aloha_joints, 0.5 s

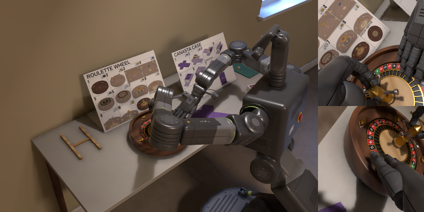R joints 94 25 -96 115 -107 60 -154, 387 28 818, -6 -16 -99, 38 91 -17, 30, tips 56 104 75, 27 143 97, 5 154 101, -17 145 97, -40 123 85. L joints 129 59 -124 121 -95 42 -154, 466 184 901, 0 0 -100, -78 62 0, 18, tips 15 -28 124, 24 -61 126, 6 -61 126, -10 -42 56, -22 -42 51. Torso joints 203. Base. Camera -211 1104 1824, 48 -64 -60, -80 -60 1
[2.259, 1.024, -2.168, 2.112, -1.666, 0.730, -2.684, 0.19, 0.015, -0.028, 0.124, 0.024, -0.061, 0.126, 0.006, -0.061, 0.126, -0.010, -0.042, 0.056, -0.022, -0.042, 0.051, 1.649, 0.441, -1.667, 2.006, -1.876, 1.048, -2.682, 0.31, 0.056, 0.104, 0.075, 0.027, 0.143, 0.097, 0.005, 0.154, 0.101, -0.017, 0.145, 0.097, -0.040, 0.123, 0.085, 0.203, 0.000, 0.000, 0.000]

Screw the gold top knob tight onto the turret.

[2.276, 1.002, -2.185, 2.147, -1.787, 0.771, -2.454, 0.25, 0.015, -0.025, 0.124, 0.024, -0.064, 0.126, 0.006, -0.063, 0.126, -0.010, -0.041, 0.056, -0.022, -0.042, 0.051, 1.646, 0.438, -1.670, 2.001, -1.875, 1.049, -2.683, 0.31, 0.056, 0.104, 0.075, 0.027, 0.144, 0.097, 0.004, 0.153, 0.101, -0.018, 0.145, 0.097, -0.040, 0.122, 0.085, 0.204, 0.000, 0.000, 0.000]
